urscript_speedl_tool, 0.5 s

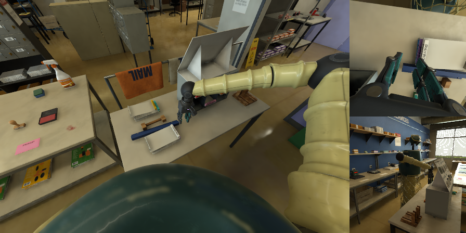R 56 615 473, -7 100 -2, -95 -7 -29, 38. Base. Head 8 51. Camera 766, 0 78 62, 100 0 0

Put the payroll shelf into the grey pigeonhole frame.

speedl(in_tool([0.028, 0.107, 0.063, 0.13, 0.02, -0.37]), a=5)
rq_move(169)
set_base([0.000, 0.000, 0.000])
set_head([0.00, 0.00])
